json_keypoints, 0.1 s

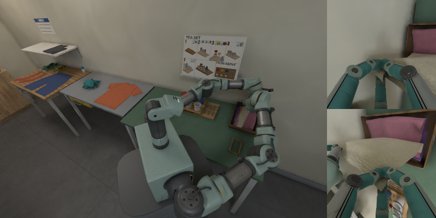R 661 171 210, 40 51 -76, -88 0 -47, 0, tips 0 -6 148, 7 2 149, -7 6 149. L 816 290 209, 64 39 -66, -15 -78 -61, 0, tips 0 6 149, 5 -3 147, -8 -7 148. Base. Camera -16 -360 892, 16 74 -66, 94 -31 -13
{"right": {"points": [612.6, 109.6, 301.2, 670.0, 171.1, 215.0, 652.4, 171.2, 205.6], "thumb": [0.0, -5.6, 148.0], "index": [6.9, 2.3, 148.7], "middle": [-7.4, 6.2, 149.4]}, "left": {"points": [739.1, 243.5, 288.8, 814.4, 282.6, 203.4, 817.4, 298.2, 215.5], "thumb": [0.0, 6.0, 148.6], "index": [5.1, -2.9, 147.0], "middle": [-8.2, -7.1, 148.4]}, "base": [0.0, 0.0, 0.000]}

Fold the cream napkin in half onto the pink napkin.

{"right": {"points": [618.8, 106.2, 291.4, 681.1, 164.0, 205.4, 655.5, 163.5, 191.4], "thumb": [0.0, 8.8, 140.3], "index": [-12.1, -7.2, 136.4], "middle": [12.2, -7.7, 136.2]}, "left": {"points": [742.0, 241.2, 275.9, 821.4, 273.5, 190.9, 824.0, 295.0, 205.5], "thumb": [0.0, -9.8, 140.1], "index": [-10.1, 5.6, 136.8], "middle": [9.5, 6.0, 136.5]}, "base": [-0.2, 0.1, 0.000]}
